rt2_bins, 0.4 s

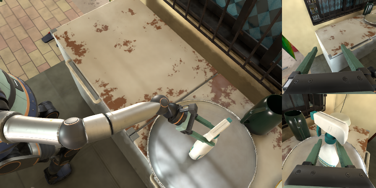R 619 -672 192, 47 -77 -43, -85 -52 -1, 46. L 292 362 291, 83 -35 -42, -40 -91 -4, 80. Camera 256 -727 981, 29 38 -88, 80 -60 0

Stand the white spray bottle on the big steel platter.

0 106 164 147 128 128 128 0 128 128 128 128 128 128 0
